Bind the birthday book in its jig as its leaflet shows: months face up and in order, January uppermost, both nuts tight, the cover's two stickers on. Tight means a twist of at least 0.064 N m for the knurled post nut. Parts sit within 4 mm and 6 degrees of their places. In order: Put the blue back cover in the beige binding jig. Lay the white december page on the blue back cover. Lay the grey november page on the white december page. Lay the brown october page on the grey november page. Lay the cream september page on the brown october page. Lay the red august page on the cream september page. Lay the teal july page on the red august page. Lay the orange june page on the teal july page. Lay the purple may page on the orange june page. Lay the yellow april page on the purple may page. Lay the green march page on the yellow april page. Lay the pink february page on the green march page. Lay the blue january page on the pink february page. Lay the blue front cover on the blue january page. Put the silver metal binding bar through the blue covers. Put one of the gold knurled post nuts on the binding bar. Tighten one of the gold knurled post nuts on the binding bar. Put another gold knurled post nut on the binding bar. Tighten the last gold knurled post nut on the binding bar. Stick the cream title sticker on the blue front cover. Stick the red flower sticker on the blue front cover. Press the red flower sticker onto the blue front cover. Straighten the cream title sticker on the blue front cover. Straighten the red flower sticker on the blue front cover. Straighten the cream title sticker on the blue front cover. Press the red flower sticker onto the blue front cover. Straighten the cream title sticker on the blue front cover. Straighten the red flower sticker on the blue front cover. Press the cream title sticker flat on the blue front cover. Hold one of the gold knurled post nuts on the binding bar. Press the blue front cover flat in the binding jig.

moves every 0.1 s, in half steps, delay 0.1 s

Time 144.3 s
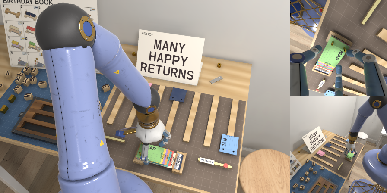C552 R490715367500600501531499595064t500445647i527516647m472517647e461579347

hold
R501498503
R502494505
R501478507
R497466512500498500500
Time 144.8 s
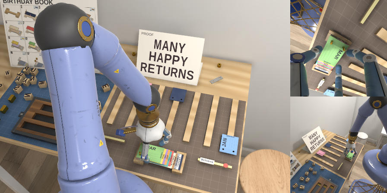C552 R490714368500600501531499595063t500445647i527516647m472516647e460579347

R492470540500486500500
R488482571500472500500
R487494583500460500500
R486500581500450500500e487526527
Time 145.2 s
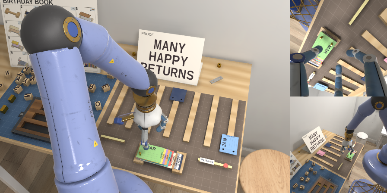C552 R488709377500600501520499598063t500445647i527516647m472516647e455579345

R489502575500444500500e493526527
R488502573502440501500e503524525
R488502571502440501500e508522523
R489502569502440501500e510524523
